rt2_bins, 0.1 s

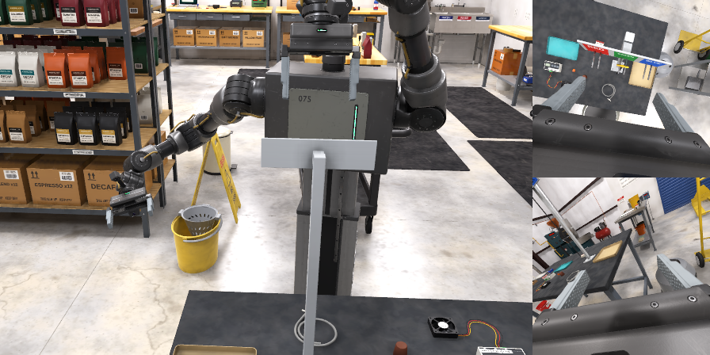R 292 -540 148, 88 46 -7, 44 -87 -24, 110. L 556 29 622, 37 7 -93, 19 -98 0, 110. Base. Camera 1435 141 840, -89 -21 -40, -24 97 1

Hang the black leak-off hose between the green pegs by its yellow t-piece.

0 128 128 128 128 128 128 0 128 128 128 128 128 128 0 128 128 128
